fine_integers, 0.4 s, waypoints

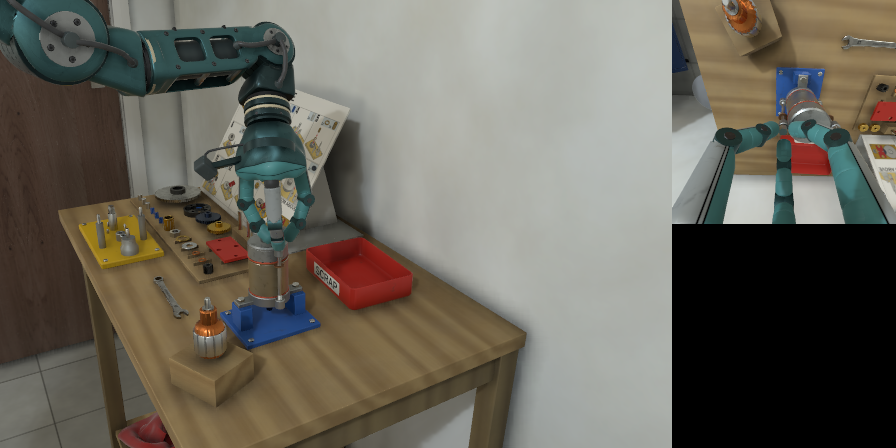R 564 -5 159, 8 0 -100, 52 85 4, 14, tips 0 -16 152, 13 8 152, -13 8 152. Base. Camera 187 -659 494, 54 75 -39, 81 -58 2
56437,-498,15887,8247,29504,382,1403,0,-1558,15244,1328,767,15229,-1301,751,15188,0,0,0

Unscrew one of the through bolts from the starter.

56432,-604,15883,11691,28383,471,1371,0,-1519,15258,1327,793,15226,-1322,790,15203,-9,0,-10
